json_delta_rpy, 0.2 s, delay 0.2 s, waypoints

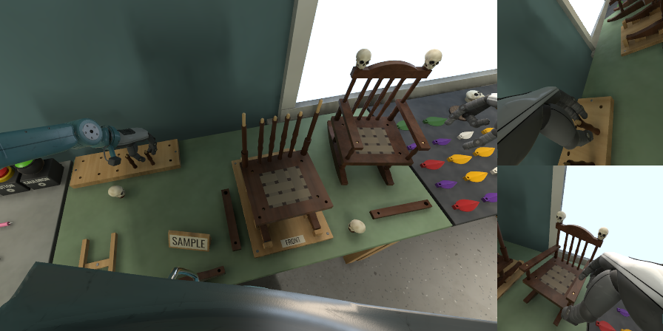R 525 -444 1048, -8 42 -91, 98 18 -1, 39, tips 15 9 124, 15 84 125, 6 44 75. L 514 393 841, 0 1 -100, -90 43 0, 22, tips 15 -28 125, 24 -66 126, 6 -65 125. Base. Camera 106 8 1460, 55 6 -84, 12 -99 0

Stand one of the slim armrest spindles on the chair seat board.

{"right": {"position": {"x": -0.3, "y": 0.2, "z": 0.3}, "rotation": {"roll": -0.3, "pitch": -0.4, "yaw": 0.0}, "thumb": {"thumb_x": 0.0, "thumb_y": -0.1, "thumb_z": 0.0}, "index": {"index_x": 0.0, "index_y": -0.8, "index_z": 0.1}, "middle": {"middle_x": 0.0, "middle_y": 0.1, "middle_z": 0.0}}, "left": {"position": {"x": 0.2, "y": 0.4, "z": 0.0}, "rotation": {"roll": 0.0, "pitch": -0.1, "yaw": 0.1}, "grip": 0.04, "thumb": {"thumb_x": 0.1, "thumb_y": -9.8, "thumb_z": 0.1}, "index": {"index_x": 0.1, "index_y": 10.7, "index_z": 0.1}, "middle": {"middle_x": 0.0, "middle_y": 8.8, "middle_z": 0.1}}, "base": {"forward": -0.4, "left": 0.5, "turn_left": 0.0}}
